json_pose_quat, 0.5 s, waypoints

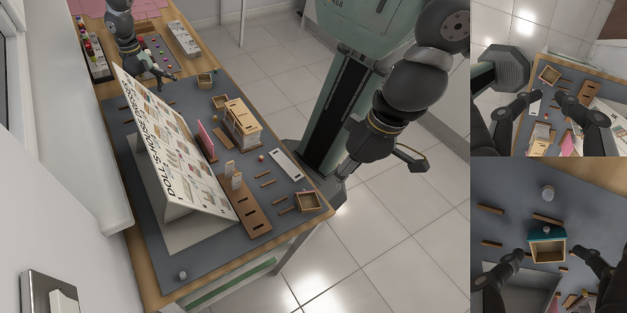R 604 -365 860, -4 20 -98, -98 -19 0, 69, tips 0 -44 145, 23 102 129, 0 42 146, -23 102 129. L 445 276 1011, 0 0 -100, 100 2 0, 16, tips 0 17 145, 23 -103 129, 0 -16 147, -23 -103 129. Base. Camera 834 341 1471, -40 -43 -81, -78 63 5
{"right": {"position": [0.604, -0.365, 0.860], "rotation": [0.064, -0.766, 0.634, 0.080], "gripper": 0.069, "thumb": [0.000, -0.044, 0.145], "index": [0.023, 0.102, 0.129], "middle": [0.000, 0.042, 0.146], "ring": [-0.023, 0.102, 0.129]}, "left": {"position": [0.445, 0.276, 1.011], "rotation": [0.002, 0.700, 0.715, 0.001], "gripper": 0.016, "thumb": [0.000, 0.017, 0.145], "index": [0.023, -0.103, 0.129], "middle": [0.000, -0.016, 0.147], "ring": [-0.023, -0.103, 0.129]}, "base": [0.000, 0.000, 0.000]}

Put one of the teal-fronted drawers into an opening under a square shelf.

{"right": {"position": [0.604, -0.365, 0.831], "rotation": [0.063, -0.767, 0.634, 0.079], "index": [0.023, 0.103, 0.129], "middle": [0.000, 0.043, 0.146]}, "left": {"position": [0.445, 0.275, 1.011], "index": [0.023, -0.104, 0.129], "ring": [-0.023, -0.102, 0.130]}}
